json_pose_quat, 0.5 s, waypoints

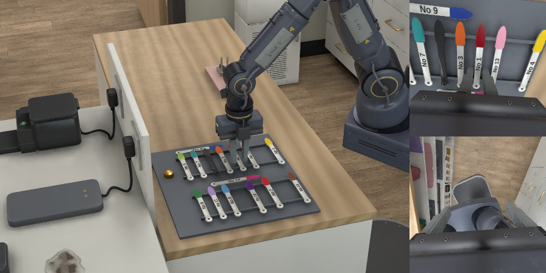R 251 -169 281, 0 0 -100, -31 -95 0, 110. L 253 536 33, 0 -1 -100, -55 -83 0, 18. Base. Camera -666 1672 1000, 57 -63 -53, -75 -66 -2
{"right": {"position": [0.251, -0.169, 0.281], "rotation": [0.001, -0.988, 0.155, 0.002], "gripper": 0.110}, "left": {"position": [0.253, 0.536, 0.033], "rotation": [0.003, 0.958, -0.288, 0.001], "gripper": 0.018}, "base": [0.000, 0.000, 0.000]}

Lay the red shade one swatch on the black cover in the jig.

{"left": {"position": [0.252, 0.536, 0.028], "rotation": [0.003, 0.959, -0.284, 0.000], "gripper": 0.008}}
